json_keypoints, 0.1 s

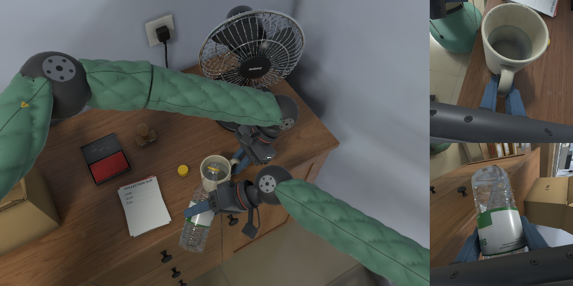R 582 -34 88, -34 78 -52, -37 40 84, 59. L 753 -88 43, -42 42 -81, 70 71 0, 14. Camera 315 -175 914, 49 16 -86, 27 -96 -2
{"right": {"points": [623.7, -127.6, 150.9, 596.9, -49.7, 55.2, 568.0, -18.2, 121.3]}, "left": {"points": [803.1, -137.7, 139.9, 764.7, -75.8, 43.0, 740.8, -99.9, 43.0]}}

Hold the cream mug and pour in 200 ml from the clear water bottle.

{"right": {"points": [623.9, -127.8, 151.0, 596.3, -49.2, 56.5, 568.6, -18.7, 120.9]}, "left": {"points": [802.7, -137.5, 140.4, 763.8, -76.6, 43.4, 741.7, -98.8, 43.4]}}
